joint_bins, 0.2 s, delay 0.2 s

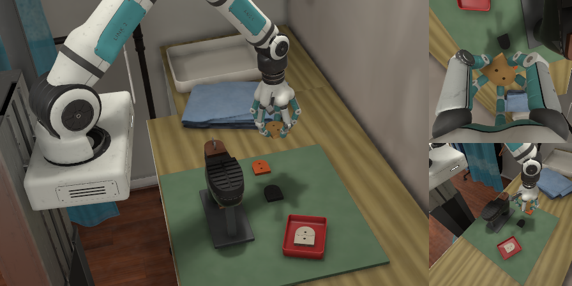R joints -32 43 99 0 37 -79, 529 291 1059, 1 0 -100, -37 93 0, 59, tips 0 -37 147, 31 -10 146, 22 30 146, -23 31 146, -32 -10 146. Torso joints 913. Base. Camera 346 -1036 1988, 1 81 -59, 99 -8 -9

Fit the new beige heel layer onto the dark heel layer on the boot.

117 111 155 129 118 150 72 128 128 128 128 128 128 128 128 128 128 128 128 128 128 128 128 128 128 128
